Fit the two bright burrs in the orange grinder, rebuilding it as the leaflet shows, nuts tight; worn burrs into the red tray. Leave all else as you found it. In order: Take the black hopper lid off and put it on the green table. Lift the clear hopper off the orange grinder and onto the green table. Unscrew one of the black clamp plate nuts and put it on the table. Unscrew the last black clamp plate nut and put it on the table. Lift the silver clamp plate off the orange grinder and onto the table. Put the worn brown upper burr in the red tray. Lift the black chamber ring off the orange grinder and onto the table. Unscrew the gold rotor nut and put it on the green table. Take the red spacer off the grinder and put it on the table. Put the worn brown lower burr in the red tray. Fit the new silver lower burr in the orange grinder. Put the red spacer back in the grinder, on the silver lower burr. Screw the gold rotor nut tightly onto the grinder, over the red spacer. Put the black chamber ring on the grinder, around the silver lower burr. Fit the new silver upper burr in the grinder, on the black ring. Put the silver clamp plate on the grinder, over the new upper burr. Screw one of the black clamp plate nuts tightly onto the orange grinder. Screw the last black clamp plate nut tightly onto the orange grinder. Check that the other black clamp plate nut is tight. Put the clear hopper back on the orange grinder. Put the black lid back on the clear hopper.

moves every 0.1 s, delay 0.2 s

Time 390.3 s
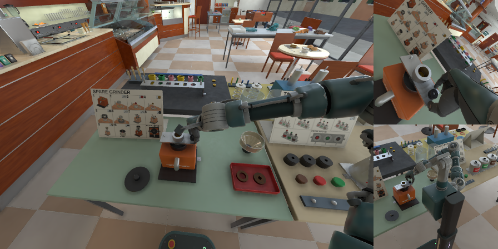C546 R509607337501600500449501586022t514521624i515572625m506543573r490540565l479539558e591525290 E506546

R499499500500469501500l500500501e509509497
R498499501500471501500e515529500
R498500500500471501500e517545503
R499500499500466501500e513557506
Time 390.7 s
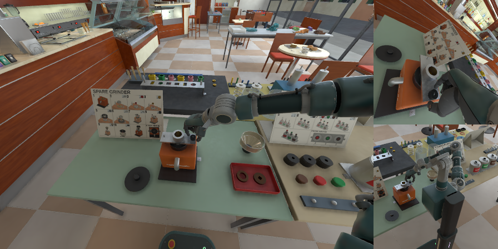C546 R509607338501600500416500555022t515521625i515572625m506543574r490540566l479539559e595528288 E506546

R499499498500461500500e507561508
R499500499500457500500e496557512
R498500499500451500500
R498500499500445501500
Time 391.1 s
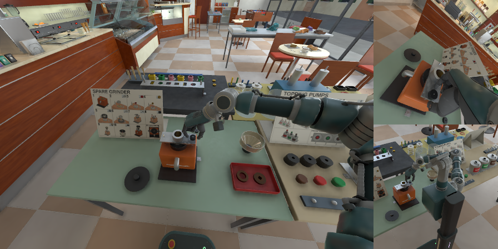C546 R509607338501600500400501506022t515521625i515572625m506543574r490540566l479539560e597550292 E506546

R498499499500442501500e461512527
R498500499500442500500
R499500499501442499500e449495528
R499499499501441499500
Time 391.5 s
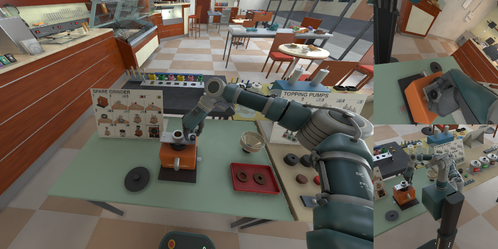C546 R509606337499600500425499434022t515521625i515572625m506543574r490540566l479539560e583556301 E506546

R499499500501441499500e451490519
R499501499500442499500e452481515
R499500500501442498500e457469510
R500499500502444498500
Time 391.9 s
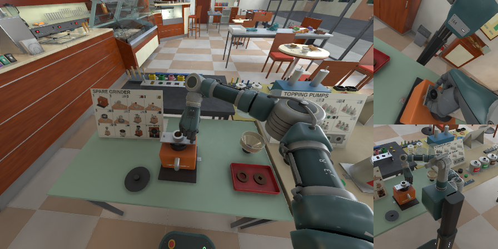C546 R509607337498600499497499400022t515521625i515572625m506543574r490540566l479539560e565553309 E506546

R500499500501453498500e478485502
R501500500501466499500e485485501
R500499500501478499500e489484500
R500499500501487499500
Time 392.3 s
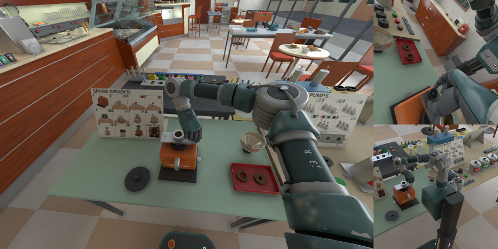C546 R509607337499600499559500419022t515521625i515572625m506543574r490540566l479539560e555545311 E506546

R499500499500494499500e494494500
hold
hold
R499499499501500500500
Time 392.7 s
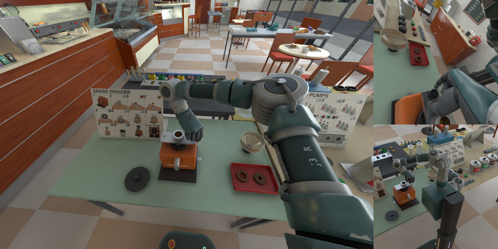C546 R509607337500600499569499427022t515521625i515572625m506543574r490540566l479539560e553541311 E506546

hold
hold
Rt500504500i500497500
Rt500509500i500492500
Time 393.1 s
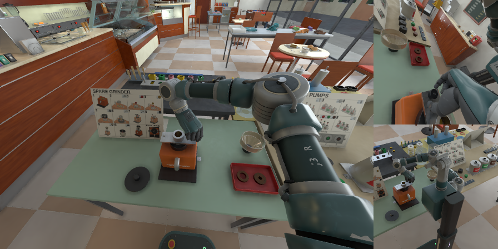C546 R509607337500600500569500427022t515521625i515572625m506543574r490540566l479539560e553541310 E506546

Rt500512500i500489500
Rt500503500i500496500
Rt500505498i501495498m500500499r500500499l500500499
Rt501512496i502489496m500500497r500500497l501500497
Rt502518494i503483494
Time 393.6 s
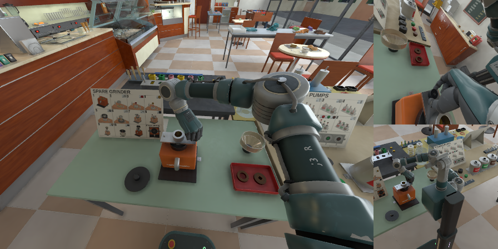C546 R509607337500600500569500427011t515528624i516566625m506544574r490540565l479539559e553541310 E506546

Rm500500497r500500497
R499499499500502500500i502483495m500500497r500500497l501500498
R500499499500513500500m500500497l500500498
R500499499500526500500m500500497r500500497l500500498
R499499500500541500500m500500497r500500497l500500498e512507499
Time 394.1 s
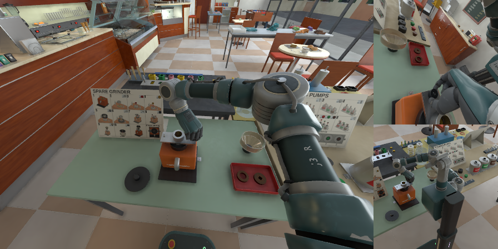C546 R509607337500600500567500426010t515530624i516565625m507544570r490540562l479539556e553541310 E506546

R499499499500551500500
R499499499500557500500m500500497r500501498l500501498e529506495
R499499499500558500500
R499499499500558500500e542500487
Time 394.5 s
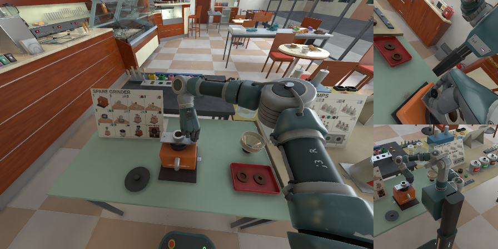C546 R509607337500600500502500400010t515530624i516565625m507544566r491540559l479539553e562545309 E506546

R499499499501558500500m500501498r499501499l500501499
R499499499501558500500e548495478
R499499499501555500500
R499499499500542501500t503517495r500501499l500501499e532491480
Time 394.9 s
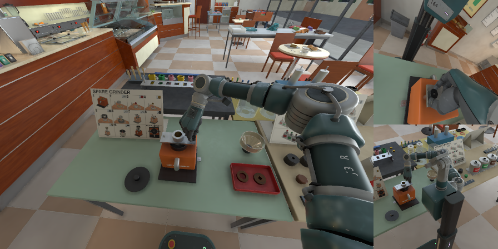C546 R509608337501600500429501430010t515530624i516565625m507544564r490541557l478541552e580544303 E506546

R498499499500528501500
R498499499501520500500
R498499498501519500500t503512497i501490497r500501499
R499499498501519500500t503510498i501492498
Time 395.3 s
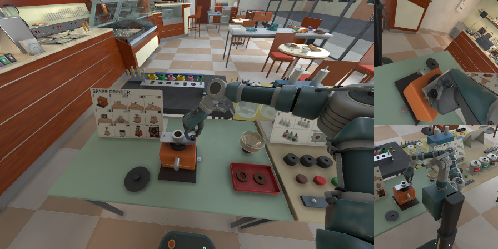C546 R509607338500600500405500470010t515529624i516564625m507545563r490542556l478542551e589540296 E506546

R499499499500522500500t502508498i500495498r500501499e509486490
R499500499500531500500i500495499
R499500499501540499500
R499500498501537500500t502509498i501494499e494458488
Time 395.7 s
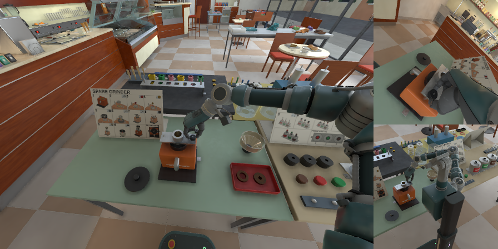C546 R509607338500600500400500504011t515528624i515564625m507545563r490543556l478542551e593534292 E506546

R499500498500525500500t502511498i501492498
R499500499500516500500t503512497i502490497
R499500499500513499500t504514496i502488496
R499500499500513499500t504516495i502487496
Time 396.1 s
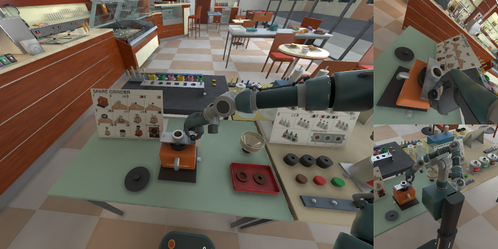C546 R509607338500600500409500542010t515529624i515564625m507545563r490543556l478542551e590520289 E506546

R499500499500513499500i502486496
R499500499501513499500t503517495i502485496e471470497
R499500499501512499500t503518494i502484495e474475497
R500500498500512500500e483485498
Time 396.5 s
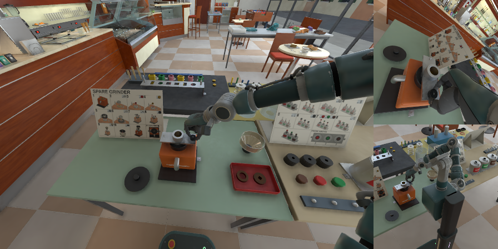C546 R509607338500600500418500558010t516530624i516564625m507545563r490543556l478542551e580507287 E506546

R500501498499512500500e494495499
R499501498499510500500
R499500499500508500500e505505501
R499500499500507500500
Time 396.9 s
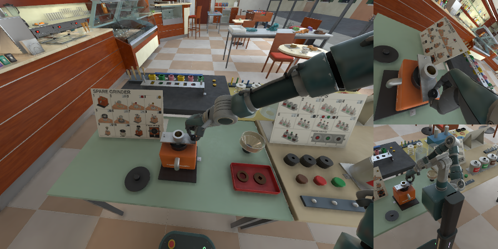C546 R509607338500600500428500570009t515530624i515565625m507545563r490543556l478542551e576503286 E506546

R498500499500507499500
R499500499500507499500
R499500499500507500500
R499500499500507500500
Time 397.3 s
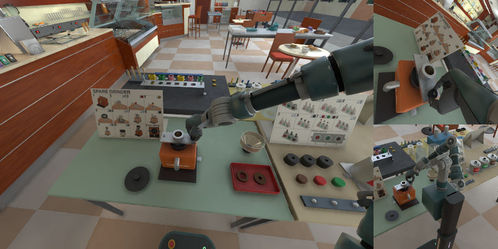C546 R509607338500600500434500575009t516530624i515564625m507545563r490543556l478542551e578505287 E506546

R499500499500507500500
R498500499501507500500
R498500499501507500500
R499500499500507500500e505509503
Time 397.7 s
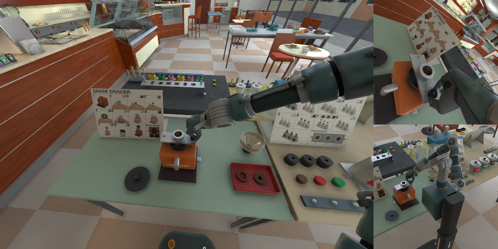C546 R509607338500600500443500582009t516530624i515564625m507545563r490543556l478542551e582509288 E506546

R499500499500507499500
R498500499500507499500e505509503
R498500499500510500500e506513505
R498500499500519500500e507521509
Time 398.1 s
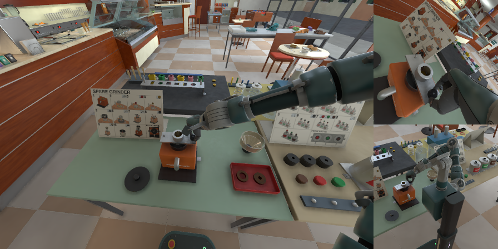C546 R509607338500600500451500587009t516530624i515564625m507545563r490543556l478542551e583512288 E506546

R499500499500521500500e504521510
R499500499500513500500
hold
hold
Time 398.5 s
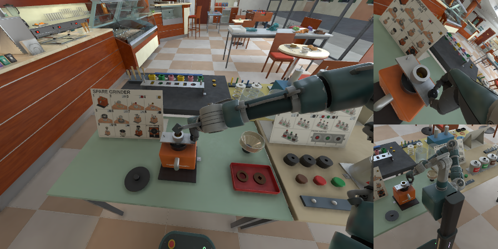C546 R509607338500600500473500596009t515530624i515564625m507545563r490543556l478542551e585519292 E506546

R498500500500501499500t502514496i502486496
Rt501505499i501495499
R498500499500500500500t500499500i500501500
R499498499i500502500
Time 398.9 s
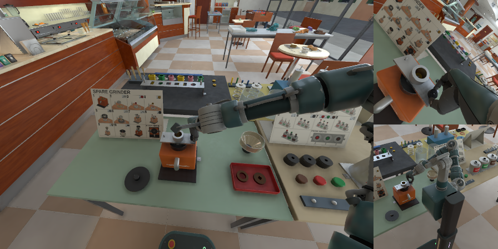C546 R509607338500600500474500597010t515529624i515564625m507545563r490543556l478542551e584519292 E506546

R499490499500499500500t501499500i500502500
R499481500t501498500i500502500
R499474501t500495500i500505500m500500501r500500501l500500501
R500475504t500494500m500499505r500499504l500498504
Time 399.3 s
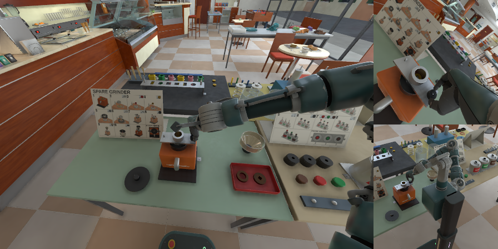C546 R509604338500600500473500596013t515527624i515567625m507545563r490543556l478542551e585517290 E506546

R502485512500501500500i500504500m500500506r500497505l500499503
R503499521m500500506r500498506l501498505e497501503
R504514530500502500500t500499500m500500506r500499503l500500503e493510511
R506524536m500499505r500500502l500500503e492518516
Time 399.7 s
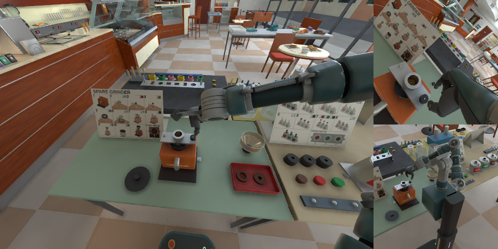C546 R510598343500600500474500597021t515522624i515572625m507544569r490540561l478540555e585514289 E506546

R506531539500502500500r500500502l500500502e497532519
R507534538500503500500e498539520
R507538536501503500500r500500502e494538519
R506539535501503500500r500500502l501500501
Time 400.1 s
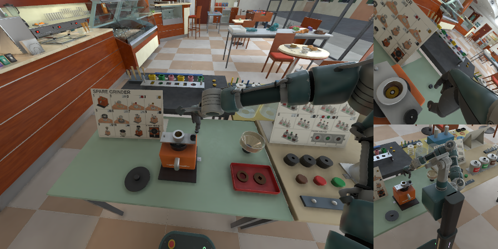C546 R513609358500600499477501597021t515521624i515572625m507543574r490540564l478540558e583525296 E506546

R505541533r500500502
R504541532501502500500e490541515
R505542531501502500500l500499501e490544513
R505542530501502500500e487541511
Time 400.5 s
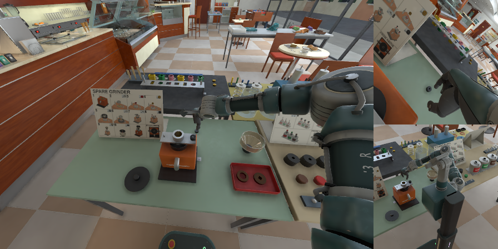C546 R516626372500600499480501598021t515521624i515572625m507543574r490540566l479540559e579539302 E506546

R504538528501502500500e483535510
R503533523e482527509
R502524517
R501515511501501500500
